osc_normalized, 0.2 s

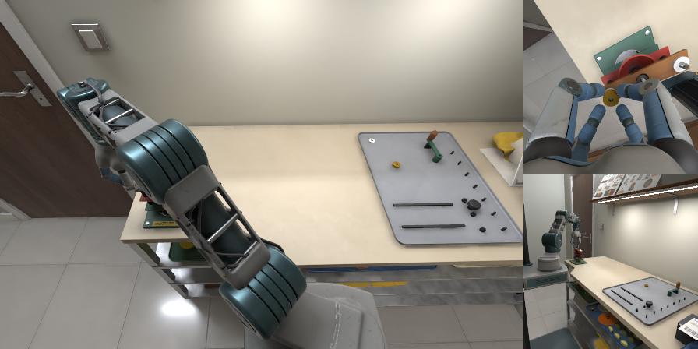R 463 494 171, 0 0 -100, -96 -29 0, 33, tips 0 -26 157, 26 0 157, 0 26 157, -26 0 157. Base. Head -3 52. Camera 16 160 734, 62 -3 -78, -5 -100 0

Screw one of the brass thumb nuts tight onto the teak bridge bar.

[0.000, 0.002, -0.025, -0.001, -0.001, -0.180, 0.72, 0.000, 0.016, 0.000, -0.017, 0.000, 0.000, 0.000, -0.017, 0.000, 0.013, 0.000, 0.000, 0.000, 0.000, 0.000, 0.000, 0.000]
